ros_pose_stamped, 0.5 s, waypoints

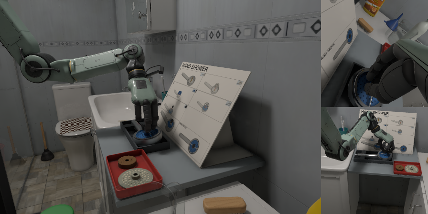R 669 18 75, 2 0 -100, 39 -92 1, 10, tips 23 40 147, 30 63 148, 7 76 150, -13 51 68. Base. Camera 827 -662 342, -16 95 -28, 99 16 -2
pose: {position: {x: 0.6692, y: 0.0178, z: 0.0751}, orientation: {x: 0.980, y: 0.198, z: 0.009, w: 0.002}}
gripper: {position: 0.0104}
thumb: {thumb_x: 0.0231, thumb_y: 0.0405, thumb_z: 0.1475}
index: {index_x: 0.0298, index_y: 0.0635, index_z: 0.1476}
middle: {middle_x: 0.0073, middle_y: 0.0764, middle_z: 0.1501}
ring: {ring_x: -0.0134, ring_y: 0.0514, ring_z: 0.0677}
base: {forward: 0.0000, left: 0.0000, turn_left: 0.000}

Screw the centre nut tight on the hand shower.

pose: {position: {x: 0.6659, y: 0.0165, z: 0.0770}, orientation: {x: 0.969, y: 0.245, z: 0.011, w: 0.003}}
gripper: {position: 0.0000}
thumb: {thumb_x: 0.0201, thumb_y: 0.0545, thumb_z: 0.1435}
index: {index_x: 0.0290, index_y: 0.0594, index_z: 0.1470}
middle: {middle_x: 0.0073, middle_y: 0.0604, middle_z: 0.1441}
ring: {ring_x: -0.0133, ring_y: 0.0505, ring_z: 0.0683}
base: {forward: 0.0001, left: 0.0000, turn_left: 0.000}
